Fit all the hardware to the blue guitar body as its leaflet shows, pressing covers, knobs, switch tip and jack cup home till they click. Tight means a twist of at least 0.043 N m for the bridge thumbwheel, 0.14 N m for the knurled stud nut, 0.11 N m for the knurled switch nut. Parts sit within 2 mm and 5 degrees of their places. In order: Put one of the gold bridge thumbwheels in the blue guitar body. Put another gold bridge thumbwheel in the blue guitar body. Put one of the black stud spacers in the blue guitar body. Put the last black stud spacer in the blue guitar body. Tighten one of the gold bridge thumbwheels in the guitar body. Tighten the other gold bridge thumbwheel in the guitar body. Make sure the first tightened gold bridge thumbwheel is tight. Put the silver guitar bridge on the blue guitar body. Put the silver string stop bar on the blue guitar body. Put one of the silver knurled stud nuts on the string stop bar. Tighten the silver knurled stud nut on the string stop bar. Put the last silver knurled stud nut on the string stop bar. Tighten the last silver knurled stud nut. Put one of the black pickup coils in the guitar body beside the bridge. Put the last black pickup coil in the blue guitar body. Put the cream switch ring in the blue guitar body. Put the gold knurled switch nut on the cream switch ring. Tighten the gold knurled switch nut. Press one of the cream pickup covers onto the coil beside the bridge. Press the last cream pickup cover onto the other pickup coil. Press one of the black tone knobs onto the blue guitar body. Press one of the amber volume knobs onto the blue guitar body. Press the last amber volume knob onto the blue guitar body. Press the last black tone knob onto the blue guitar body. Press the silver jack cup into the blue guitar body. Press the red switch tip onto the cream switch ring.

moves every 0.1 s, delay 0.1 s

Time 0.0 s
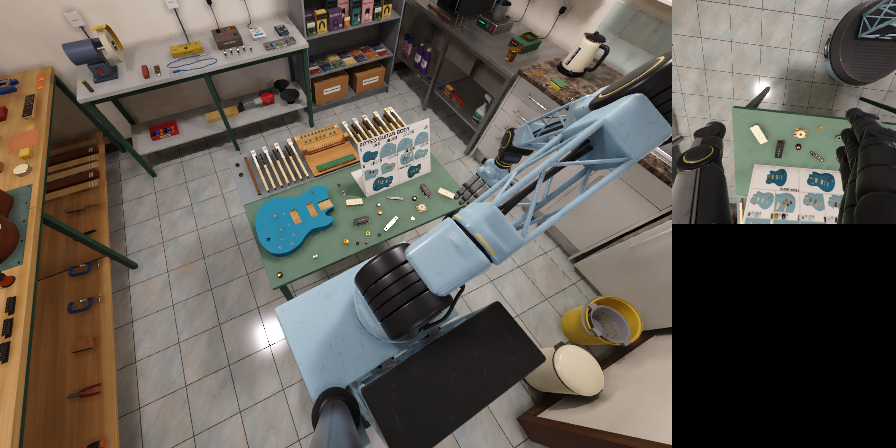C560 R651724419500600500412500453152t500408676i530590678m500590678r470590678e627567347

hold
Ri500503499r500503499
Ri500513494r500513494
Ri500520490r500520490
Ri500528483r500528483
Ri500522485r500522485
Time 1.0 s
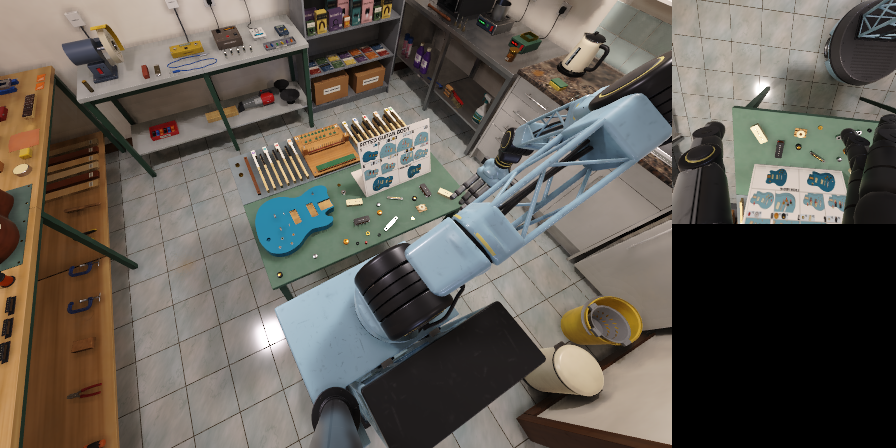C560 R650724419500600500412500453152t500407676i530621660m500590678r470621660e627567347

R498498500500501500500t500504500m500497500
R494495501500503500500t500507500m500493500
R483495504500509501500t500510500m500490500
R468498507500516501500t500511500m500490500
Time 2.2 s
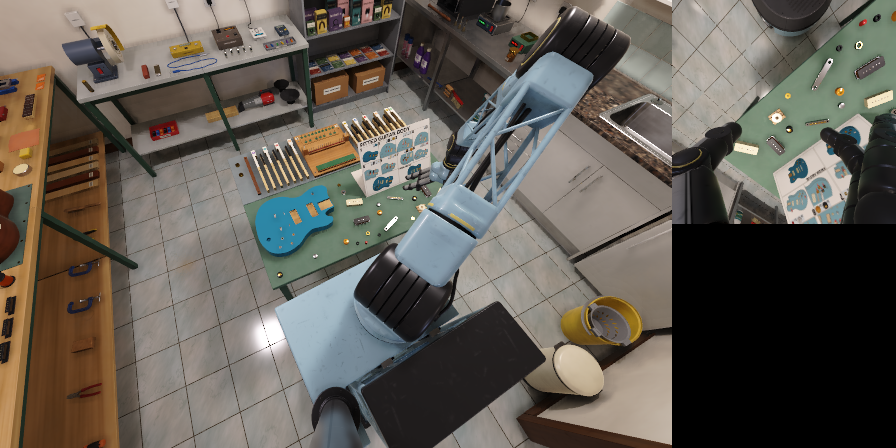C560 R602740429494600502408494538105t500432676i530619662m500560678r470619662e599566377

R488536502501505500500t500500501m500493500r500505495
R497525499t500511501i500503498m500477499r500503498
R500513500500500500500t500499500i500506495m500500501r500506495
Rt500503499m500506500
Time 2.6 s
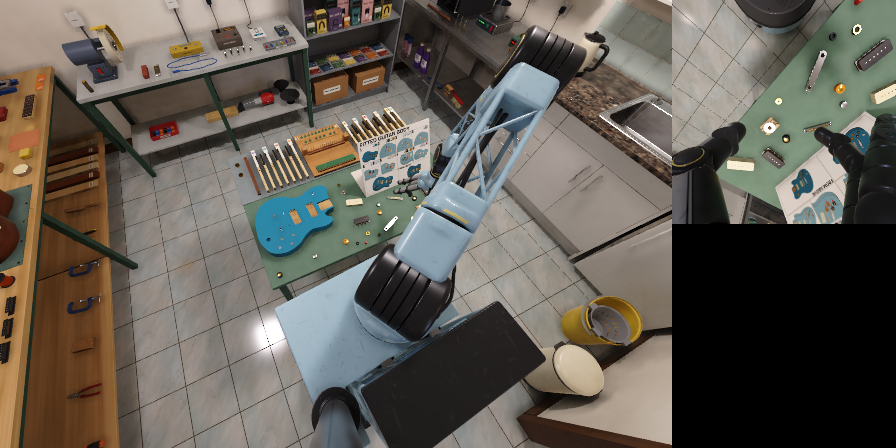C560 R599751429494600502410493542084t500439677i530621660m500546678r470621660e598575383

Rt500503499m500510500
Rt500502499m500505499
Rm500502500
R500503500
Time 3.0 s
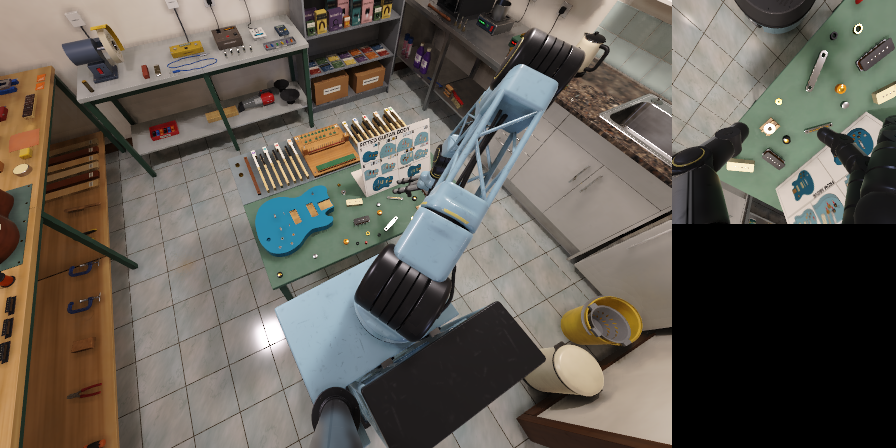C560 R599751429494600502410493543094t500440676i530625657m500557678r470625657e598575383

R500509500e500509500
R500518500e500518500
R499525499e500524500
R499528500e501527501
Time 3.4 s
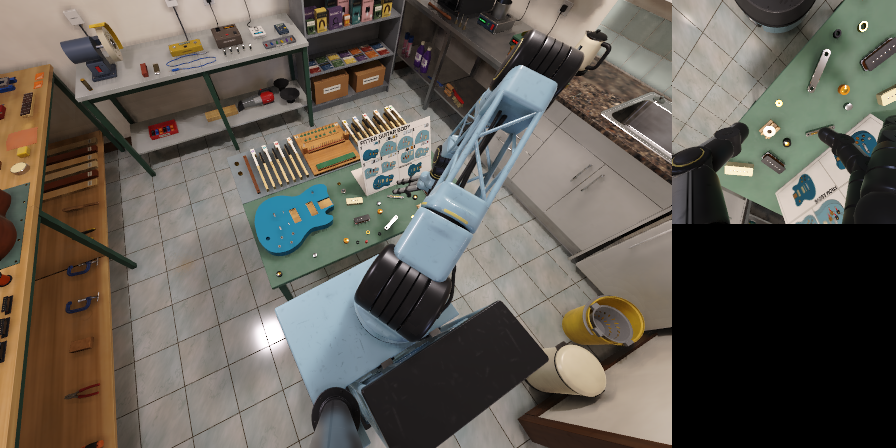C560 R599752430494600502410493542095t500440676i530625657m500558678r470625657e598576383

R500526500e500525501
R500523500e500522500
R500520500e500520499
R500516499e500517498
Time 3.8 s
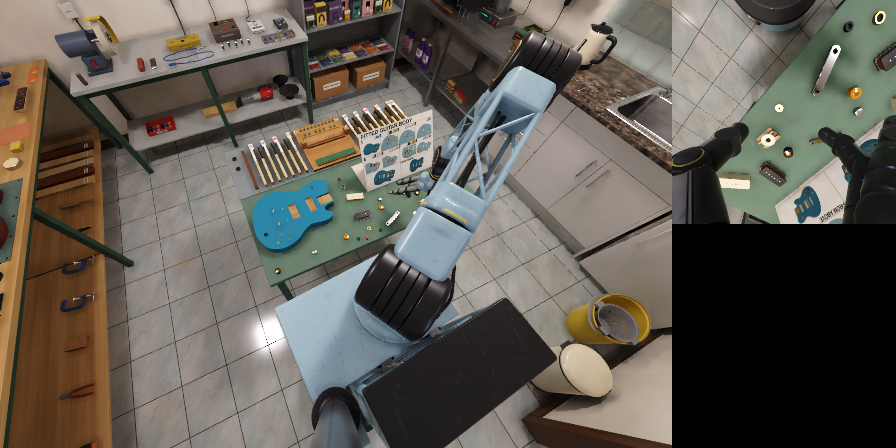C560 R599753429494600502410493542095t500440676i530625657m500558678r470625657e599577383

R500509500e499510498
Re499503499
hold
hold
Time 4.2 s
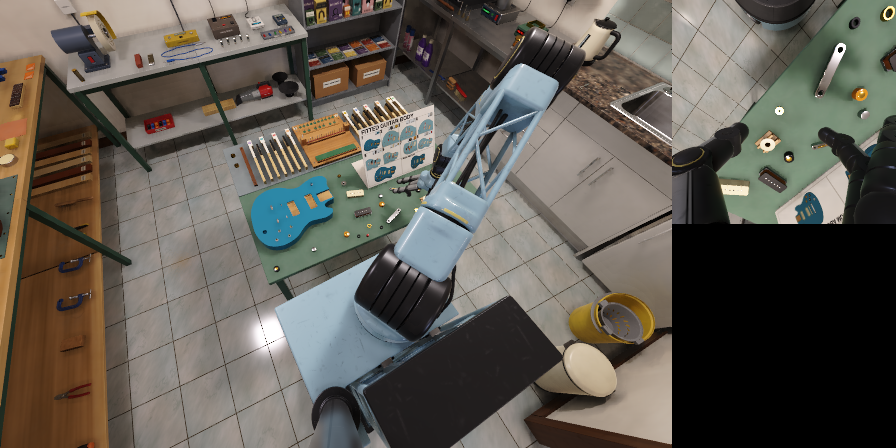C560 R599751430494600503410493542095t500440676i530625657m500558678r470625657e598575383

hold
R500499500t500501500m500499500
R500497500t500505500m500495500
R500495499t500508500m500492500
R500496499t500511500m500489500
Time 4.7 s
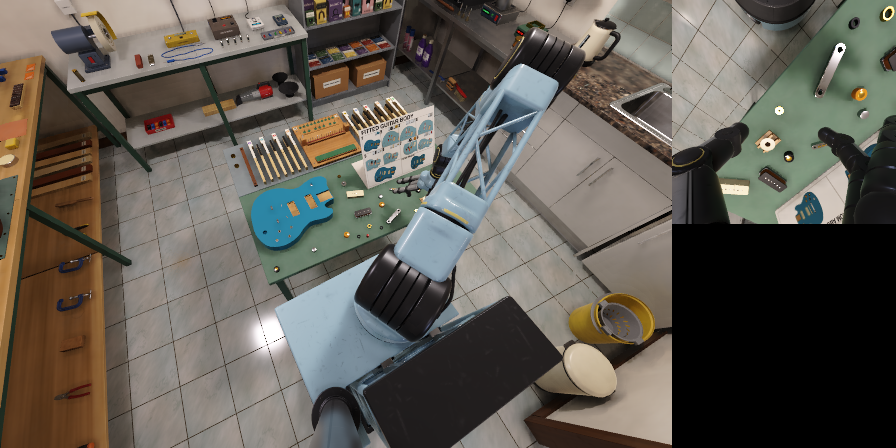C560 R599750430494600503410493542090t500442676i530625657m500556678r470625657e598574382

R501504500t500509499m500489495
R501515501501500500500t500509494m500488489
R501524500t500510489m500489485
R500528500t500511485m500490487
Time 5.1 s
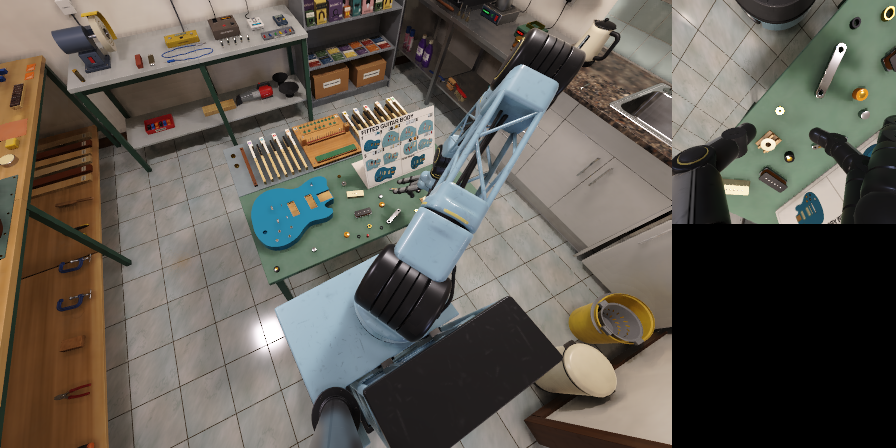C560 R600753430494600503410493542063t500453673i530625657m500540671r470625657e599579383

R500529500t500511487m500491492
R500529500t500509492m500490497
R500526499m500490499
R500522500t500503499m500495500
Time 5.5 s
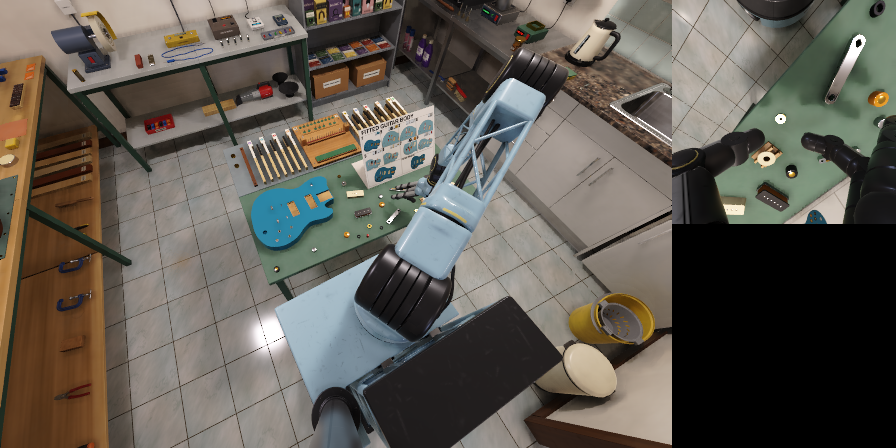C560 R600765430494600503410493542038t500467658i530625657m500528660r470625657e600589387

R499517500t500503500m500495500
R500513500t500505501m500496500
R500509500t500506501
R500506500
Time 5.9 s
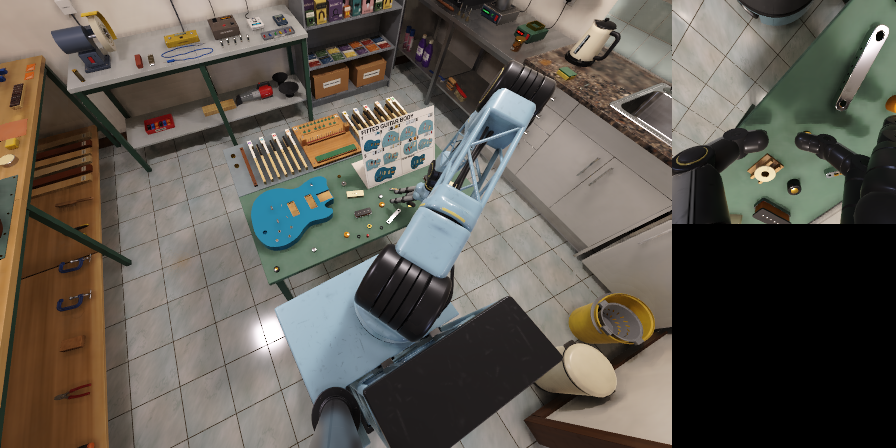C560 R600772429494600503410493543028t500471658i530625657m500522660r470625657e600594388

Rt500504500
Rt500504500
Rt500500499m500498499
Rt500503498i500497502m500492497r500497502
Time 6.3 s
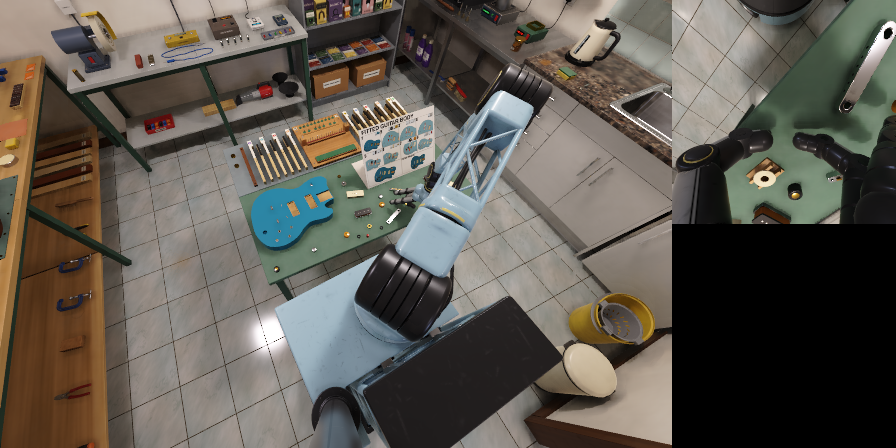C560 R600773430494600503410493542022t500476658i530625657m500521660r470625657e600595388

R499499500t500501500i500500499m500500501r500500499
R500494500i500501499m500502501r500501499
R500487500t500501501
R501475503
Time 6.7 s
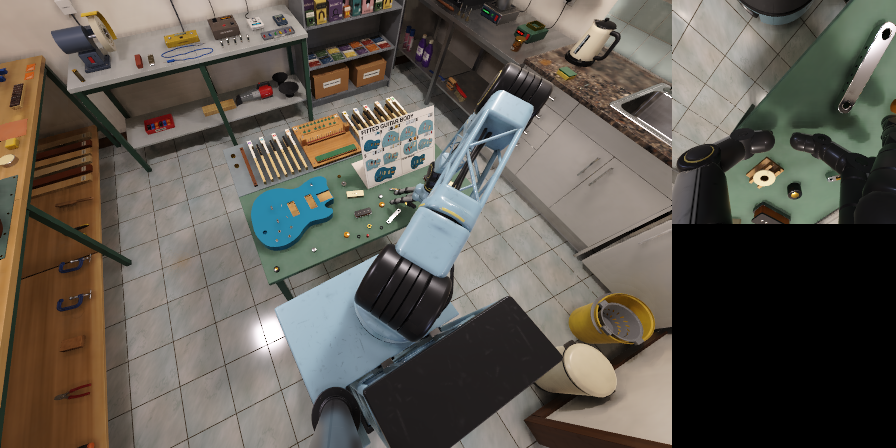C560 R600772430494600503410493542019t500477658i530625657m500519660r470625657e600593388

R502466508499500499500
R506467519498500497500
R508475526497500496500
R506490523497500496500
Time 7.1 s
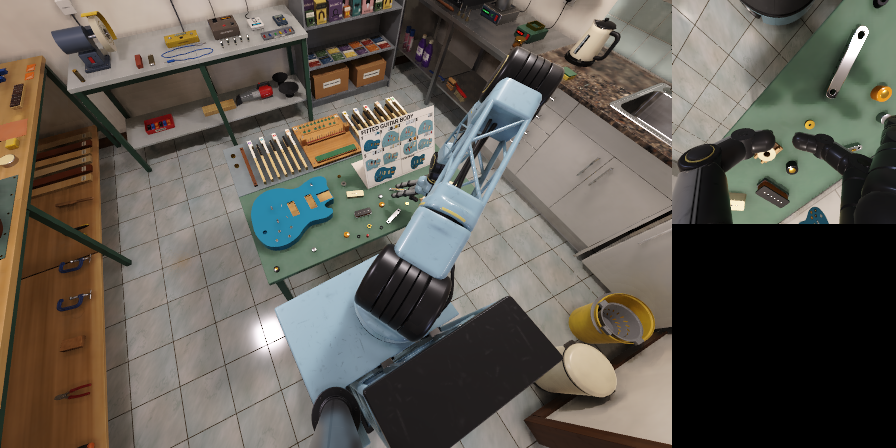C560 R601760435497600502409496542020t500477658i530625657m500520660r470625657e596584388

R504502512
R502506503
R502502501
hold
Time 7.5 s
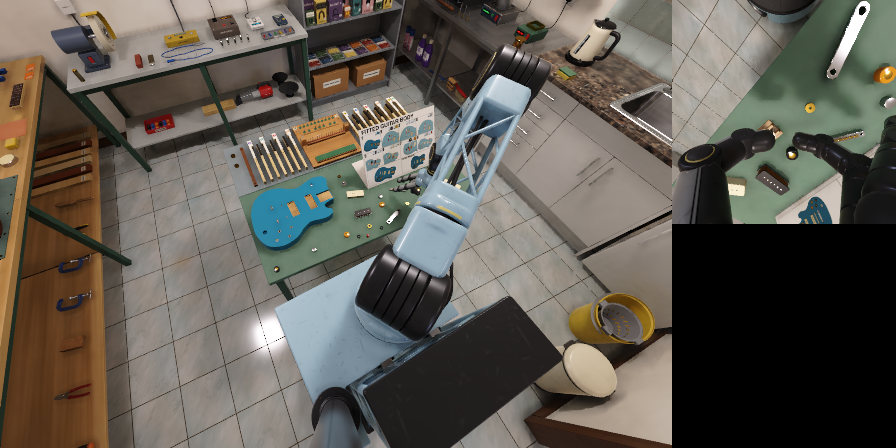C560 R603759439499600500409499542020t500477658i530625657m500521660r470625657e593586390

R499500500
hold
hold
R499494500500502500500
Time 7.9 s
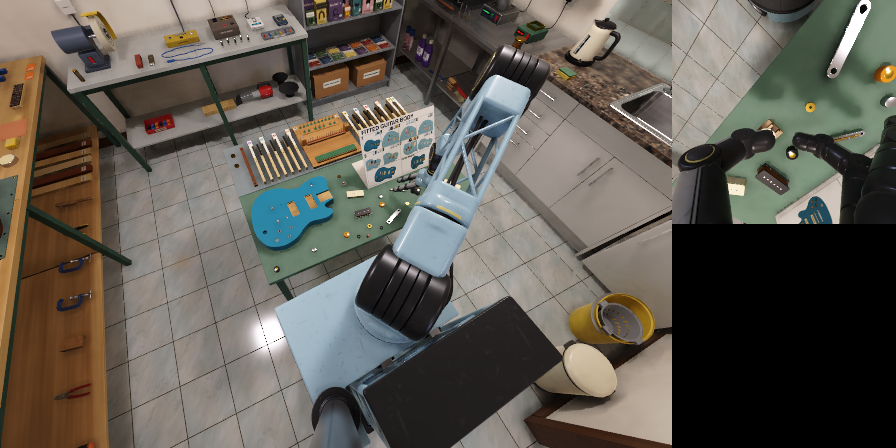C560 R603759439499600500409499542020t500477658i530625657m500521660r470625657e593586390

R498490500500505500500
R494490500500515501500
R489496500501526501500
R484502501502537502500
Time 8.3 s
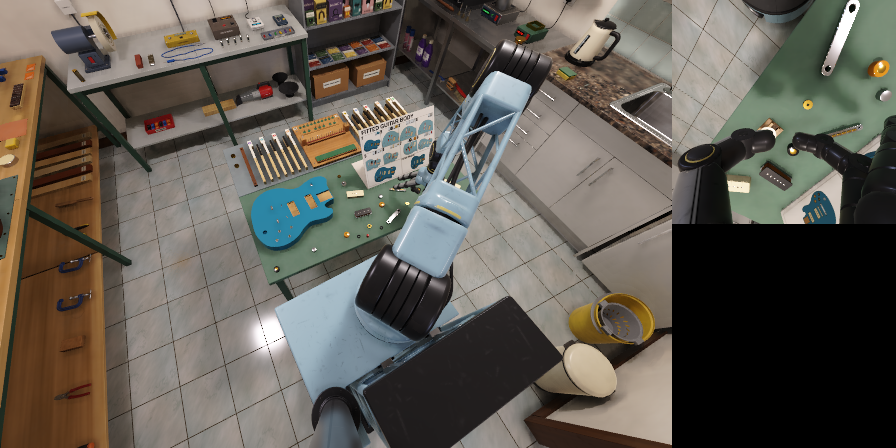C560 R602756439499600500417499555020t500477658i530625657m500521660r470625657e590582391

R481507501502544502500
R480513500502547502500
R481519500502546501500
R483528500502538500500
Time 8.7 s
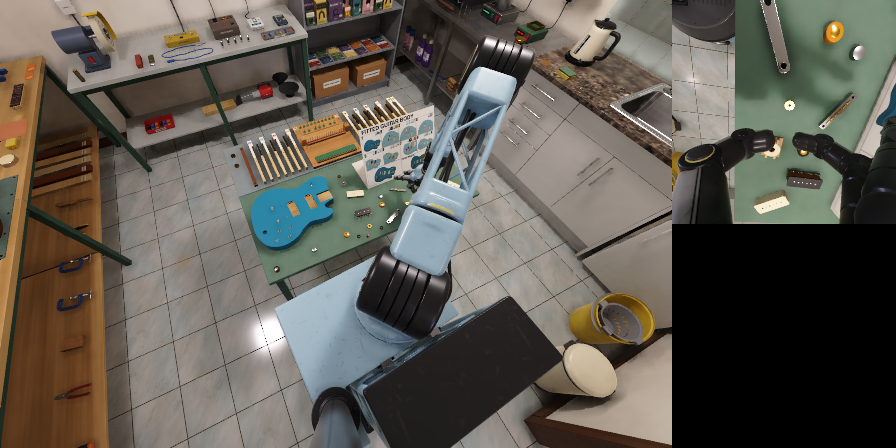C560 R594760440498600504465495593020t500477658i530625657m500521660r470625657e581584396

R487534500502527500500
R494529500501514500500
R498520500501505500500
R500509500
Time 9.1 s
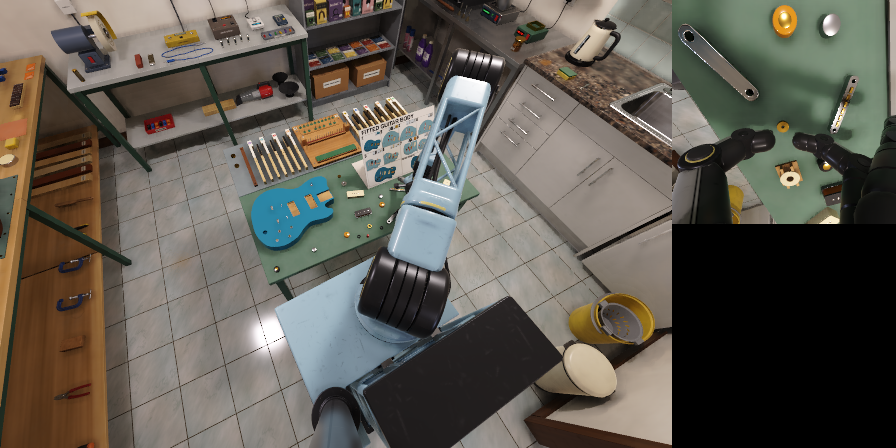C560 R590772440499600506498494600020t500477658i530625657m500521660r470625657e577594400

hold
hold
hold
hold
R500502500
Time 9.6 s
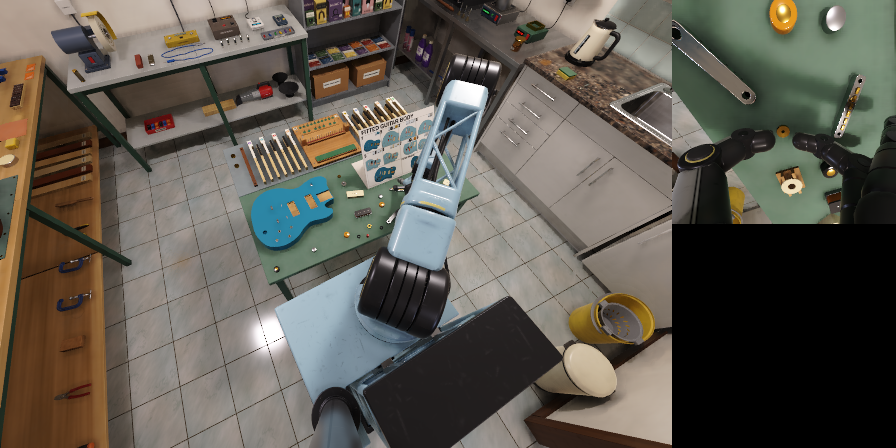C560 R590773440500600507498493600020t500477658i530625657m500521660r470625657e578594400

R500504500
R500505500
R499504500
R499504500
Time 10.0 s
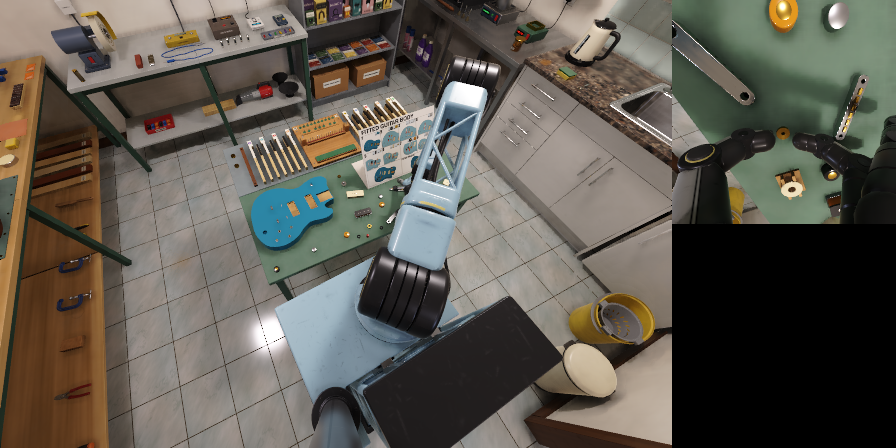C560 R590775440500600507498493600020t500477658i530625657m500521660r470625657e578596401

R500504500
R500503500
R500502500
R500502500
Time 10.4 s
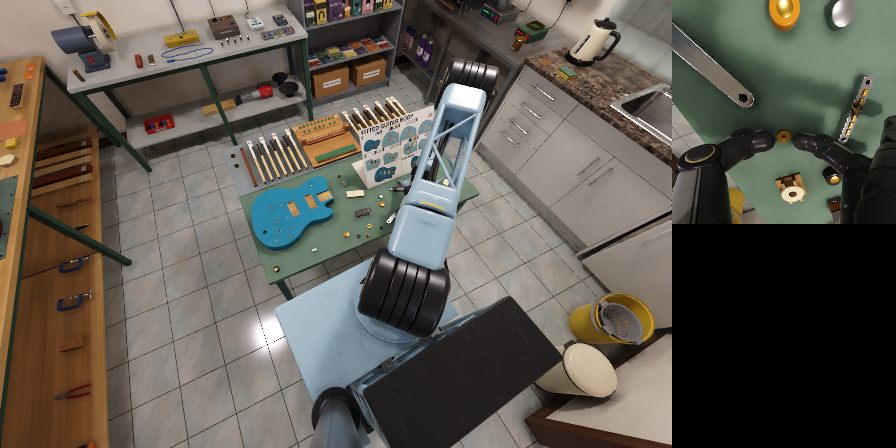C560 R590777440500600507498493600020t500477658i530625657m500521660r470625657e578597401

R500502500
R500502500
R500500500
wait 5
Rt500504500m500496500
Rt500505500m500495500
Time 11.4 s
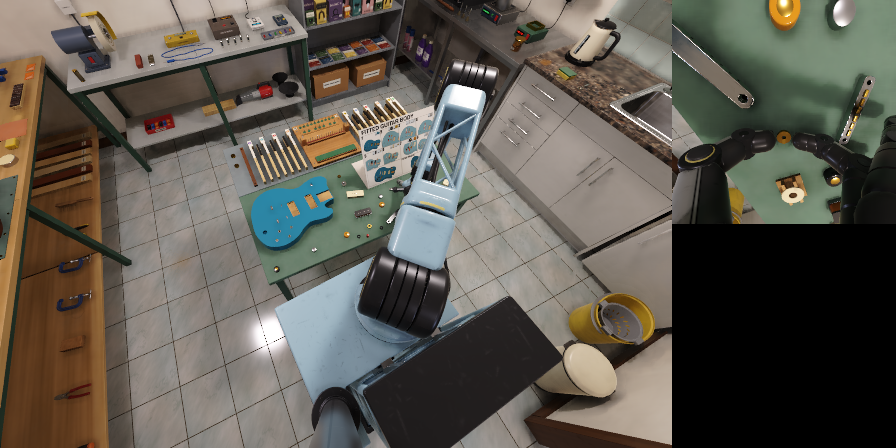C560 R590777440500600507498493600019t500478658i530625657m500520660r470625657e578598401

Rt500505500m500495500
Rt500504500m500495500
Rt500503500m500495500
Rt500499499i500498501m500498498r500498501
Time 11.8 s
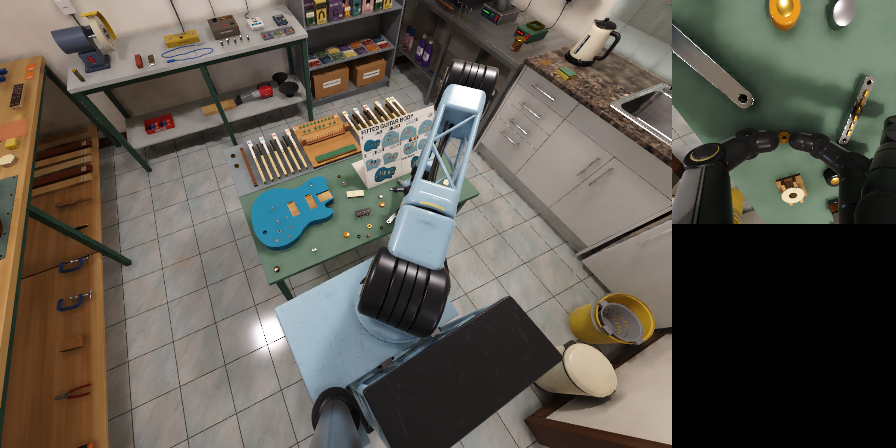C560 R590777440500600507498493600010t500482658i530625657m500516661r470625657e578598401

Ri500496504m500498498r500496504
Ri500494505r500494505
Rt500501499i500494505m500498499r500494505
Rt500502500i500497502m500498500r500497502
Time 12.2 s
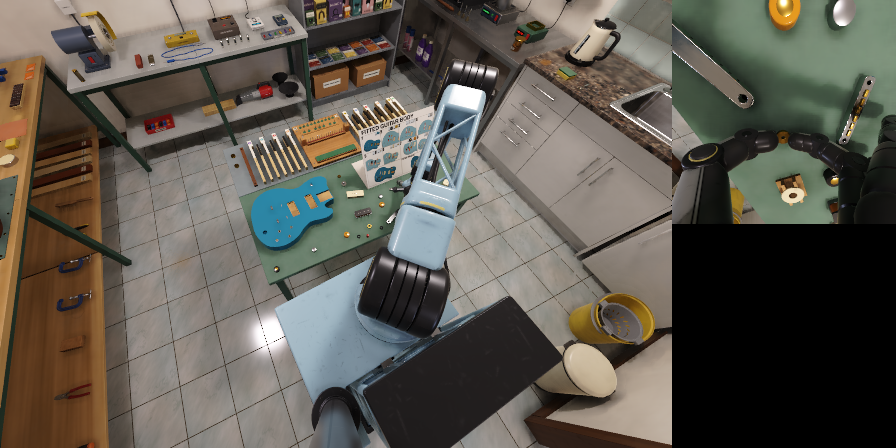C560 R590777440500600507498493600011t500481657i530620661m500515660r470620661e578598401

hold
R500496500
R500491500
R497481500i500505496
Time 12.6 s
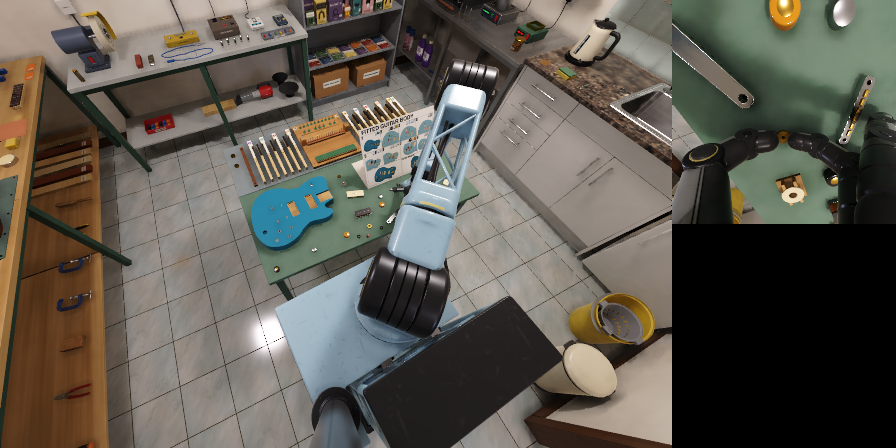C560 R590776440500600507498493600010t500481658i530614666m500515660r470614666e578596401

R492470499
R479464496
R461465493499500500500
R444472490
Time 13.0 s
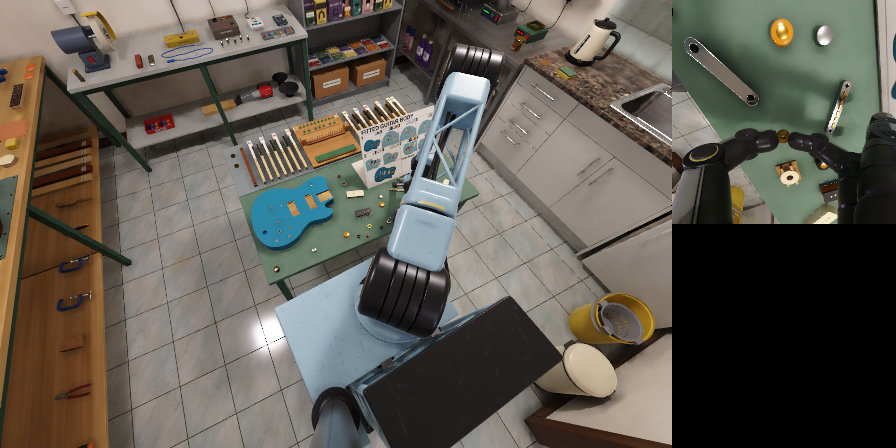C560 R584764439500600507498493600010t500481658i530616665m500515661r470614666e571583400

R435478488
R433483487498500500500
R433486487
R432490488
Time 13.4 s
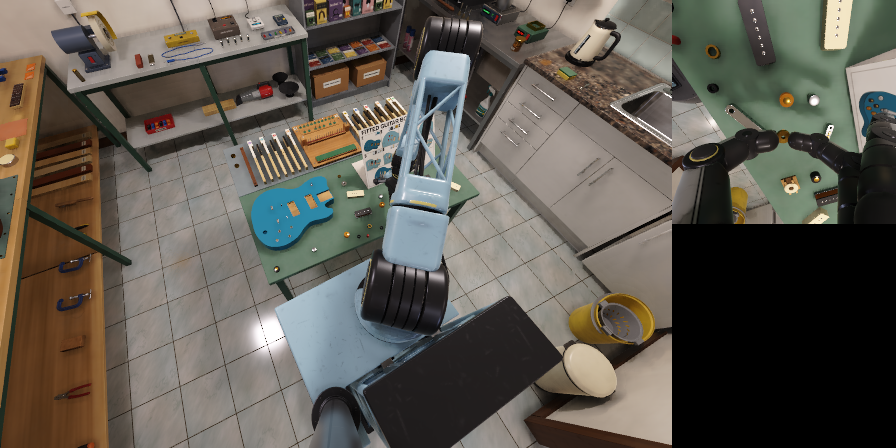C560 R559755434500600506498494600010t500481658i530616665m500515661r470614666e550573401

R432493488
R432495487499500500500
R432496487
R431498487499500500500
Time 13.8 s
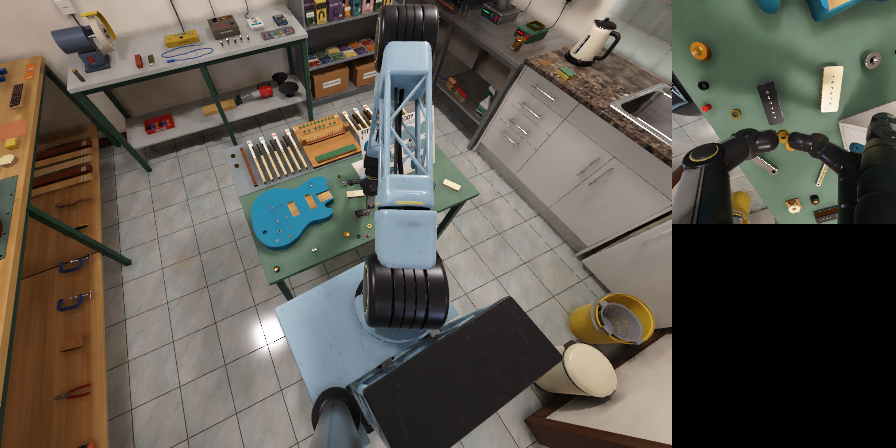C560 R531752429500600505498495600010t500481658i530616665m500515661r470614666e527570401

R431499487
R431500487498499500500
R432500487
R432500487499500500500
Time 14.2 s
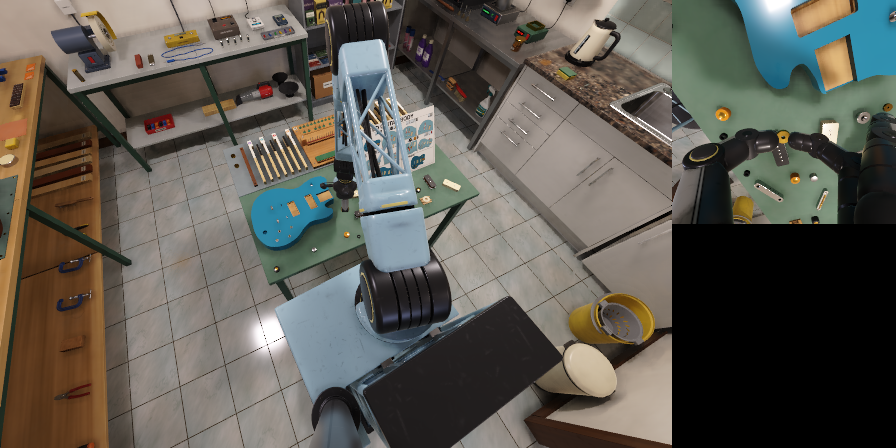C560 R503752424500600503497497600010t500481658i530616665m500515661r470614666e501569397

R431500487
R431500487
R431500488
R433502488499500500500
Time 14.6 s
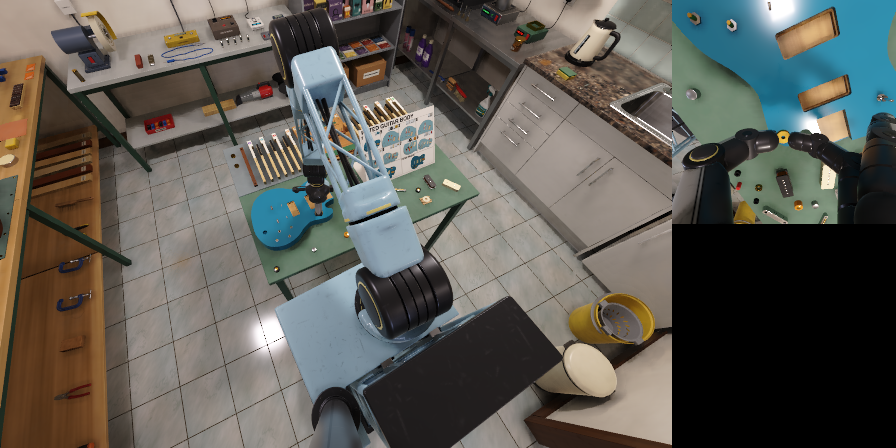C560 R475752418500600503498497600010t500481658i530616665m500515661r470614666e477571388

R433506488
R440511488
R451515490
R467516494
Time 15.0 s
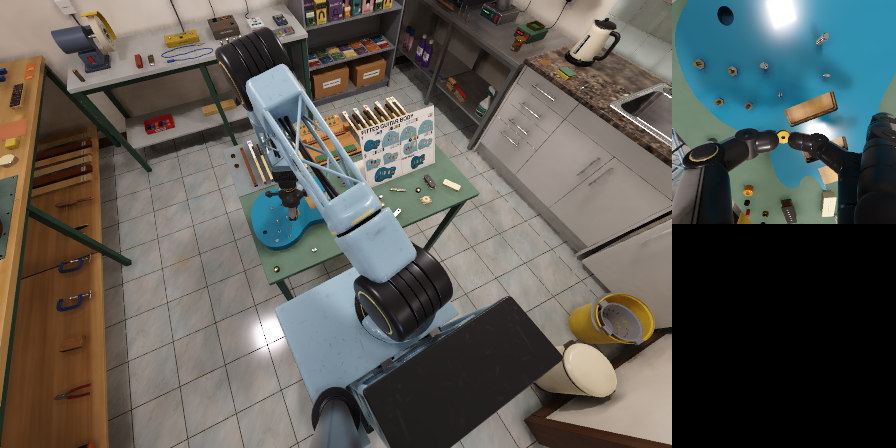C560 R450755413501600502498498600010t500481658i530616665m500515661r470614666e457577377

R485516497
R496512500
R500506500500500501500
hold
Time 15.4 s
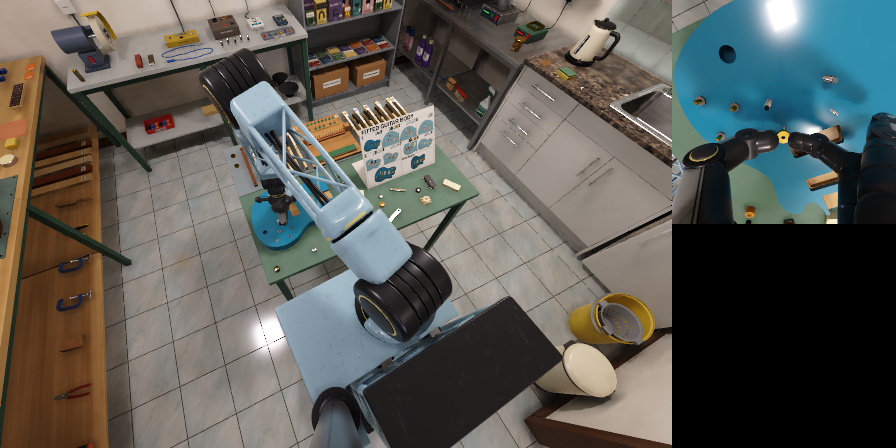C560 R443761412501600502498498600010t500481658i530616665m500515661r470614666e454582377

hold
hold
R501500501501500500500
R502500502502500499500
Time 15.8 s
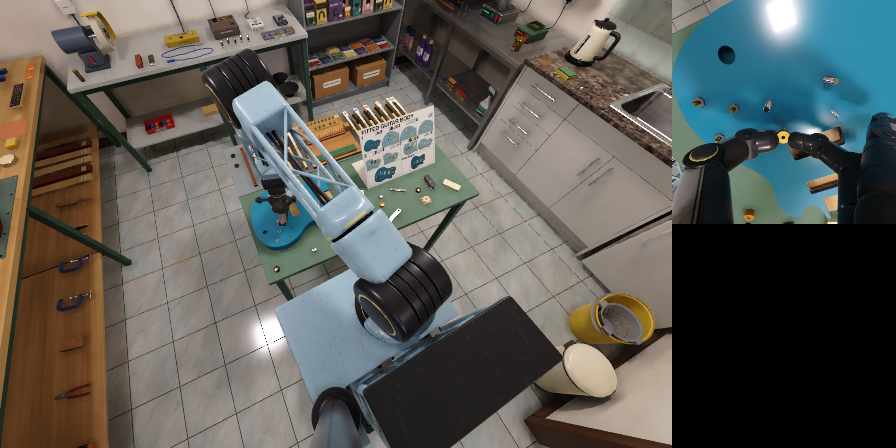C560 R443761412500600502498498600010t500481658i530616665m500515661r470614666e454582377

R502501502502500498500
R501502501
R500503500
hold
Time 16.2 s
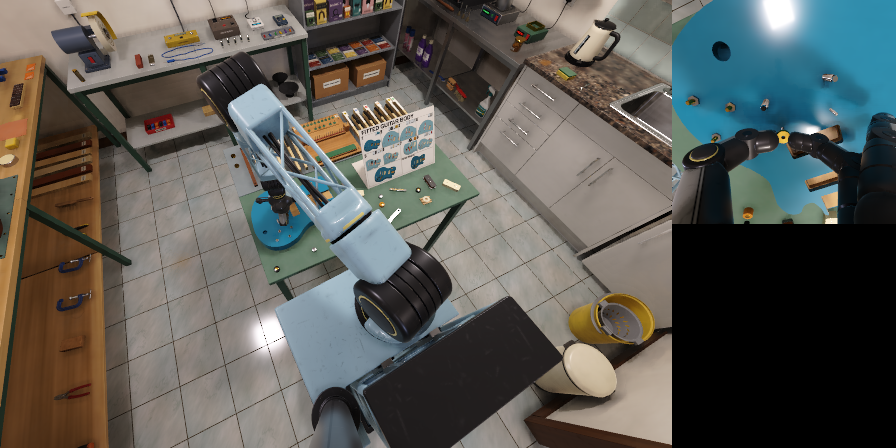C560 R444762413502600504498496600010t500481658i530616665m500515660r470614666e452582376

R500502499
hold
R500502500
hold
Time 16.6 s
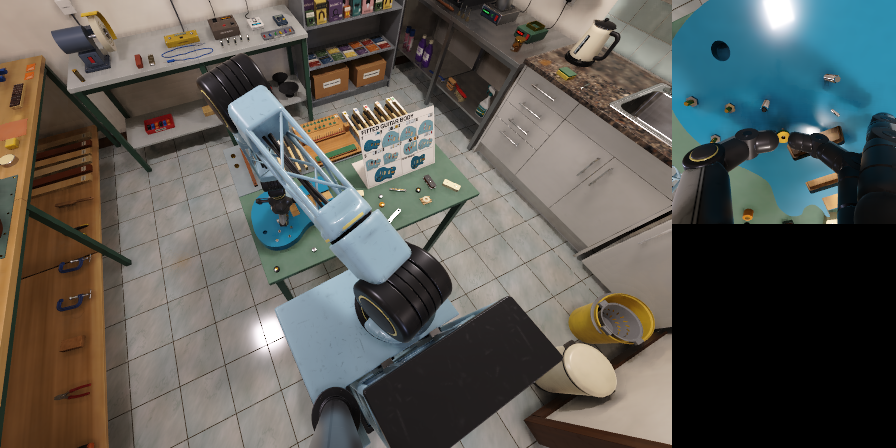C560 R444763413502600504498496600010t500481658i530616665m500515661r470614666e452583376

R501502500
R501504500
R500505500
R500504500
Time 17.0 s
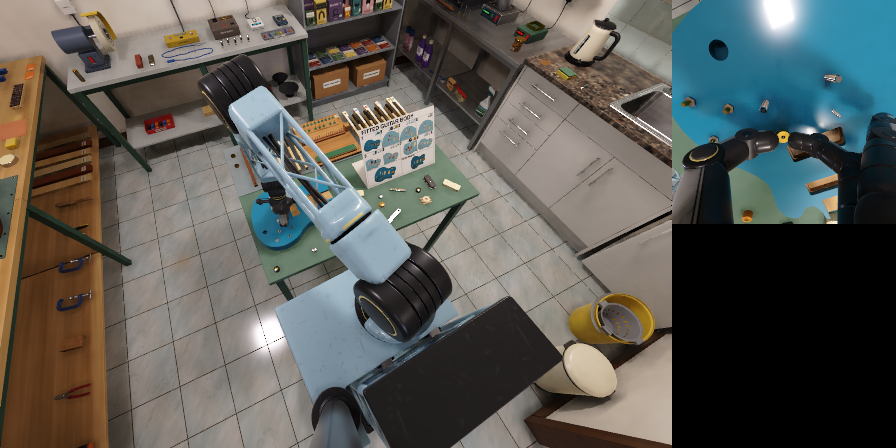C560 R444764413502600504498496600010t500481658i530616665m500515660r470614666e452584376

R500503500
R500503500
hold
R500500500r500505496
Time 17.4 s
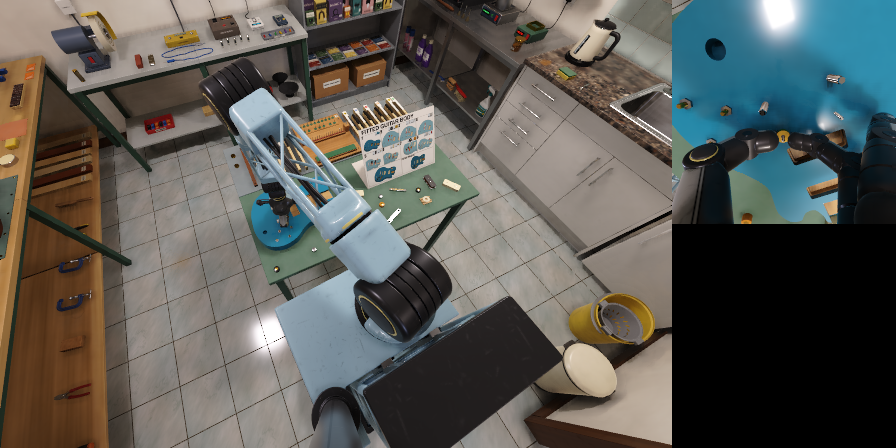C560 R444765413502600504498496600010t500481658i530616665m500515660r470614666e452585376

Rm500498499
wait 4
Ri500504497r500504496
Rt500501500i500502499m500499500r500502499
Rt500499500i500499500m500501500r500501500
Ri500499501
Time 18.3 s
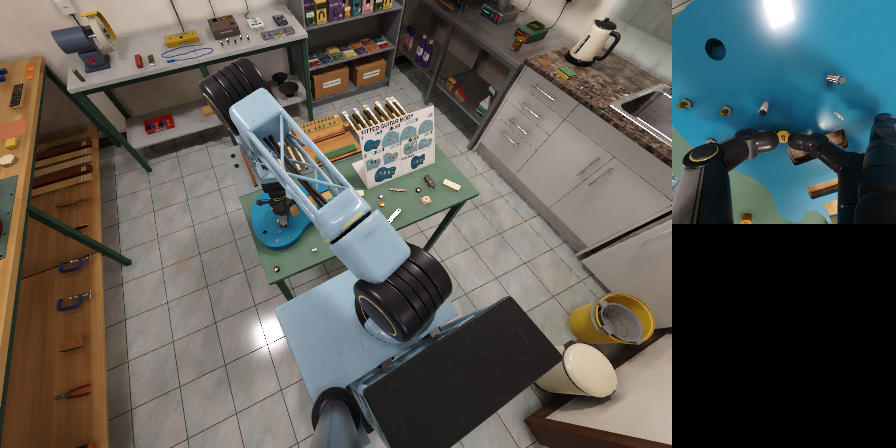C560 R444765413502600504498496600010t500481658i530617664m500515661r470616664e452585376

Ri500498501
Rt500497500i500503498m500504500r500503498
Rt500498500i500505496r500506495
Ri500505496r500506494
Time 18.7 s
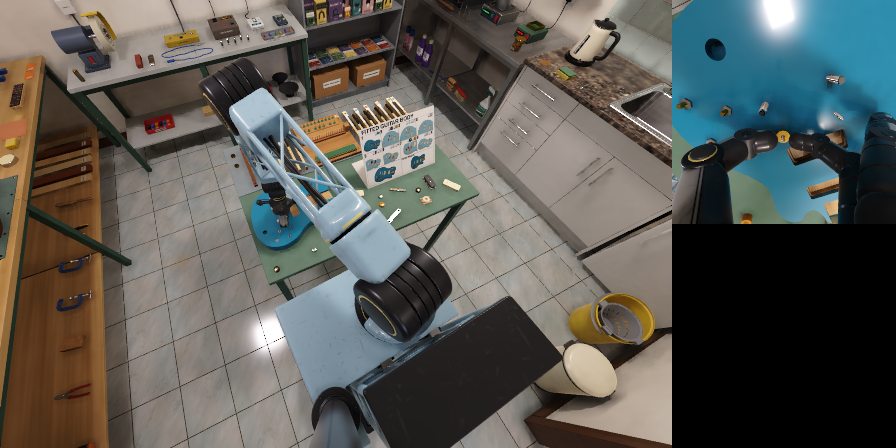C560 R444765413502600504498496600015t500479658i530617664m500518661r470619662e452585376

Ri500505495r500505495
Ri500505496r500504497
hold
Ri500504497
